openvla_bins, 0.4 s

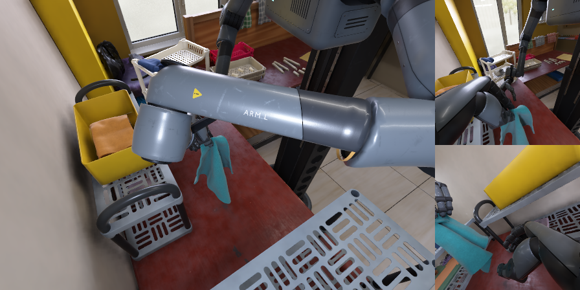R -56 -13 744, 51 79 -33, -86 45 -25, 36, tips 17 21 123, 26 73 125, 6 73 124, -15 73 121. L -25 -16 511, 43 42 80, 42 69 -58, 0, tips 16 -35 124, 24 -52 125, 6 -52 124, -13 -48 121. Base. Camera 743, -3 -66 -75

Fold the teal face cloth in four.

125 129 131 128 130 130 96 128 128 128 128 128 128 128 128 128 128 128 128 125 132 131 115 87 95 0 128 128 128 128 128 128 128 128 128 128 128 128 128 128 128
